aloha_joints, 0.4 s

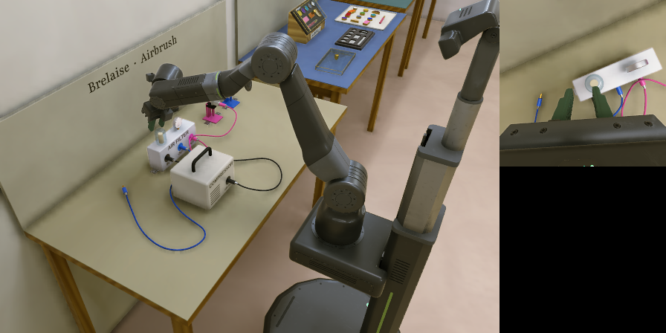R joints -14 38 69 -14 50 39, 714 57 186, 42 -8 -90, -29 -95 -5, 31. Torso joints 432. Base. Camera -162 957 998, 38 -67 -63, -87 -50 1
[-0.247, 0.669, 1.208, -0.240, 0.876, 0.675, 0.28, 0.432, 0.000, 0.000, 0.000]

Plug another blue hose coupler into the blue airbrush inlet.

[-0.397, 0.783, 1.166, -0.379, 0.879, 1.002, 0.28, 0.432, 0.000, 0.000, 0.000]
